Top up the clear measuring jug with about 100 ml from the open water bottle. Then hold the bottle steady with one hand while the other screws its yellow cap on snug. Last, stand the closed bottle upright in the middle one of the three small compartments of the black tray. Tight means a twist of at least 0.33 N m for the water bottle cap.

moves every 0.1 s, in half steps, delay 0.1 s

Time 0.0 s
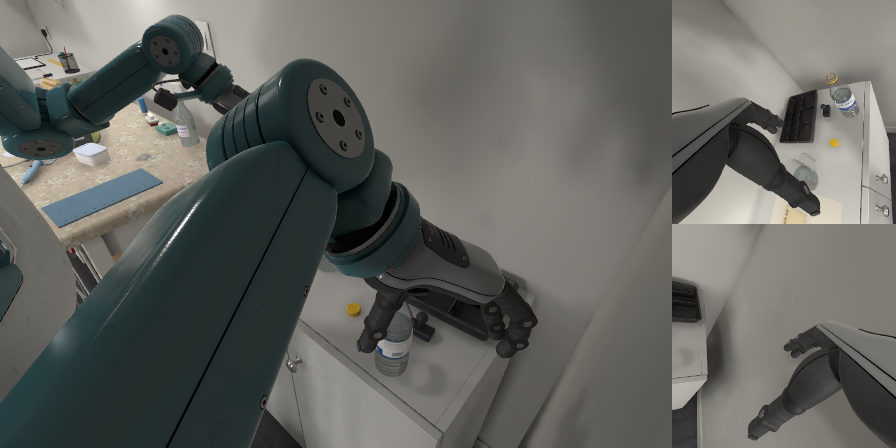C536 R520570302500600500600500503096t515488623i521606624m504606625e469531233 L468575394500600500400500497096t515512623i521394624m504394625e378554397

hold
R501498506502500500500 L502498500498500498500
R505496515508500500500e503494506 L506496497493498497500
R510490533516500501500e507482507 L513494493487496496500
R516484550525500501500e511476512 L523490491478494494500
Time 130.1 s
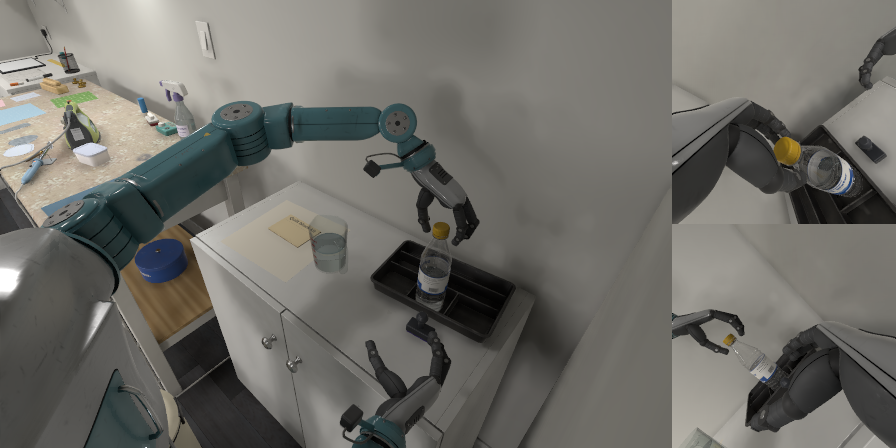C536 R524634346490501599599500510090t515494624i521600625m504599625e463638237 L548612392507600499422506562057t514488625i522417626m504416625e456568413

Lm500499500
hold
hold
hold
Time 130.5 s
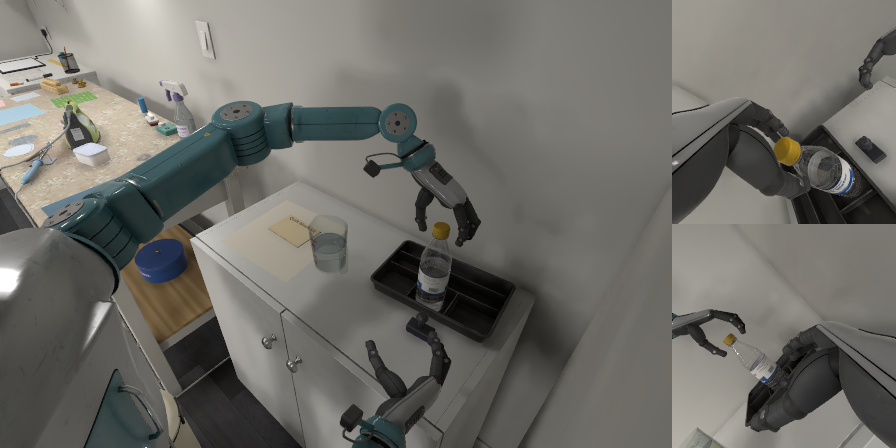C536 R524634346490501599599500510090t515494624i521600625m504599625e463638237 L548612392507600499422506562062t515492624i521415625m504415625e456568413

hold
hold
hold
hold
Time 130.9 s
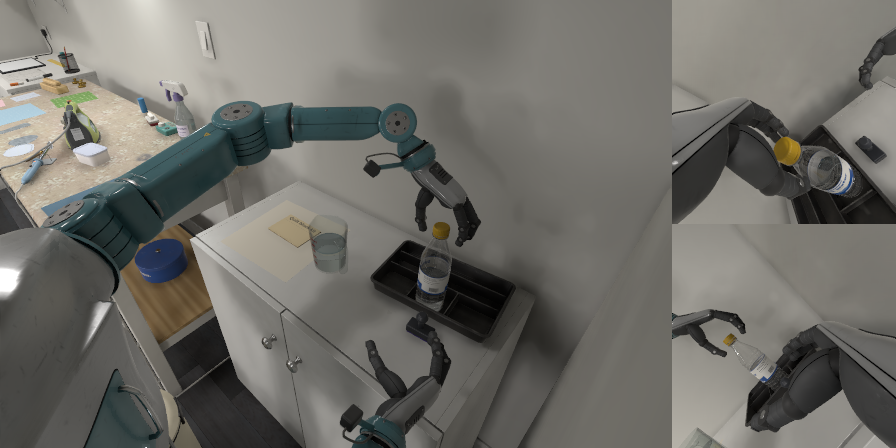C536 R524634346490501599599500510090t515494624i521600625m504599625e463638237 L548612392507600499422506562062t515492624i521415625m504415625e456568413

hold
hold
hold
L500492500
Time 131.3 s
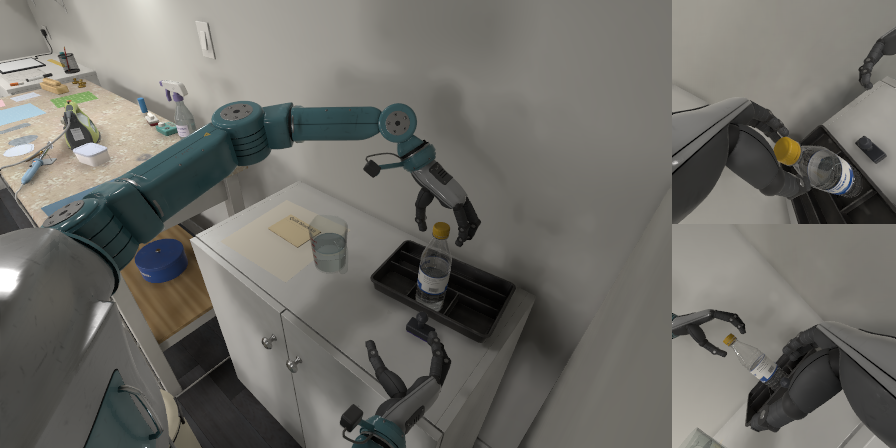C536 R524634346490501599599500510090t515494624i521600625m504599625e463638237 L548612392507600499422506562062t515492624i521415625m504415625e456568413

L500480500
L500460500
L500442500
L480438494
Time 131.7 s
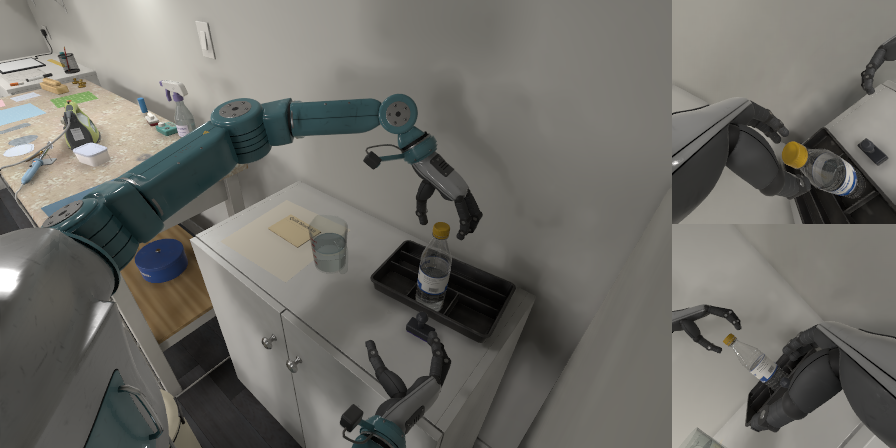C536 R524634346490501599599500510090t515494624i521600625m504599625e463638237 L548604392508600499422506562062t515492624i521415625m504415625e457565412

L452450485
L427464480e435486535
L418472477
L428480477
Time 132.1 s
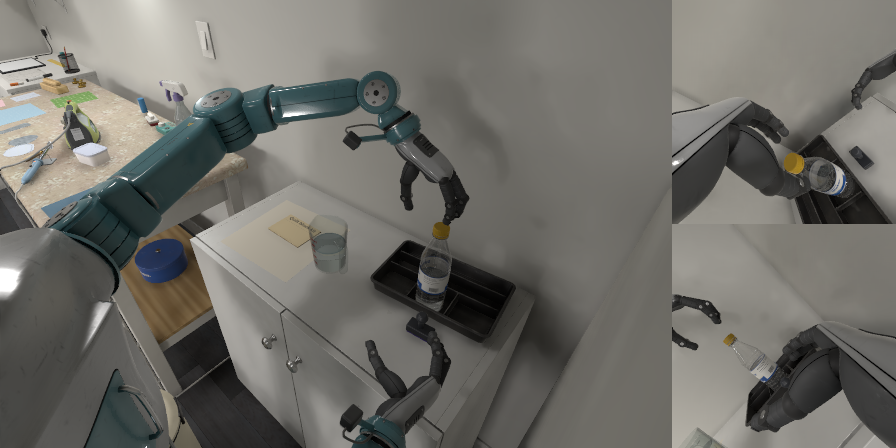C536 R524634346490501599599500510090t515494624i521600625m504599625e464639237 L535596388508600500422507562062t515492624i521415625m504415625e445563418

L448488486
L470492492
hold
hold
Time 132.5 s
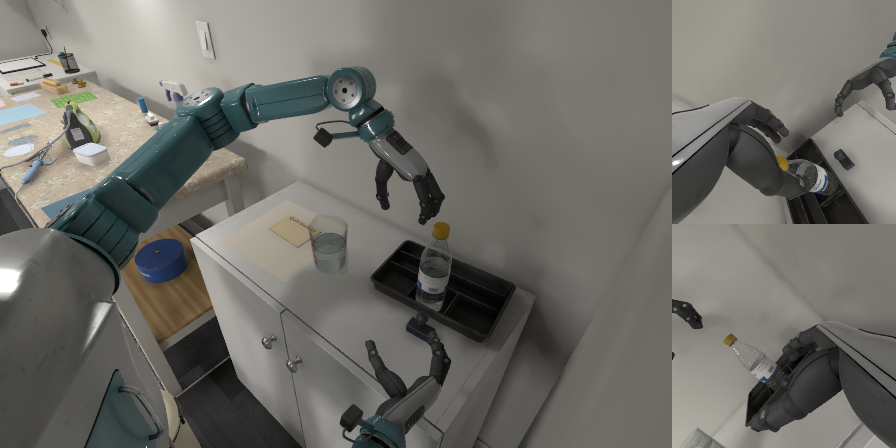C536 R524634346490501599599500510090t515494624i521600625m504599625e463639237 L527594386508600499422506562062t515492624i521415625m504415625e439564421

hold
hold
hold
hold
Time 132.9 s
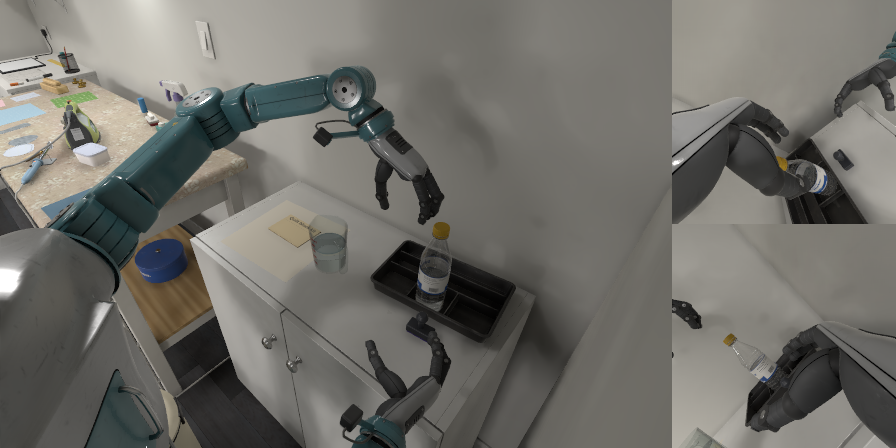C536 R524634346490501599599500510090t515494624i521600625m504599625e463639237 L528594386508600499422506562062t515492624i521415625m504415625e440564421

hold
hold
hold
hold
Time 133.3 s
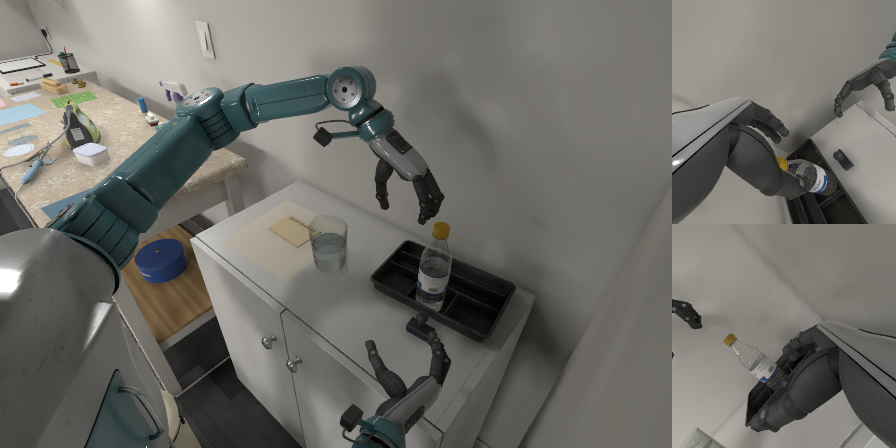C536 R524634346490501599599500510090t515494624i521600625m504599625e463639237 L528594386507600499422506562062t515492624i521415625m504415625e440564421

hold
hold
hold
hold
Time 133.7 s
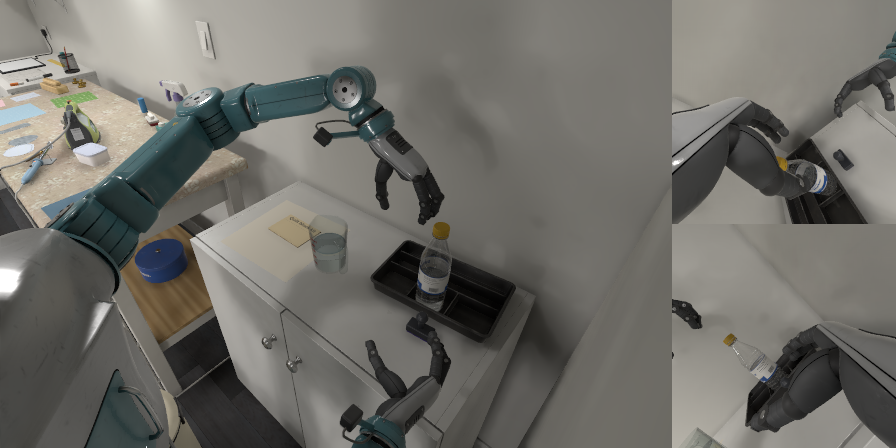C536 R524634346490501599599500510090t515494624i521600625m504599625e463639237 L528594386507600499422506562062t515492624i521415625m504415625e440564421

hold
hold
hold
hold
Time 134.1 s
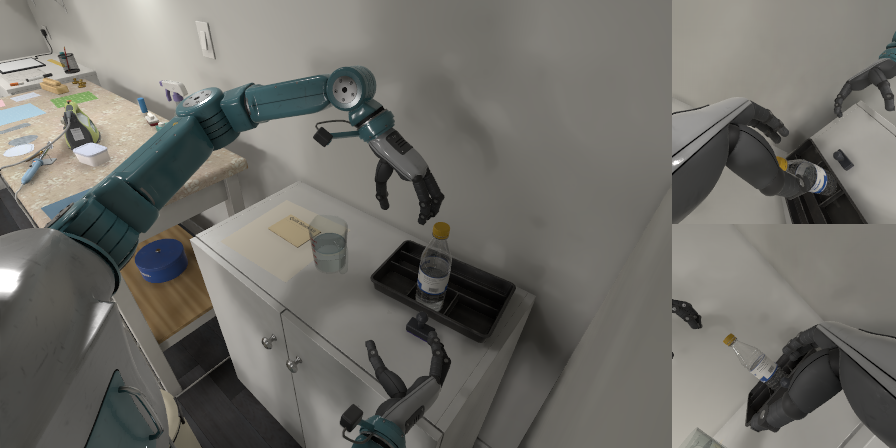C536 R524634346490501599599500510090t515494624i521600625m504599625e463639237 L528594386507600499422506562062t515492624i521415625m504415625e440564421

done
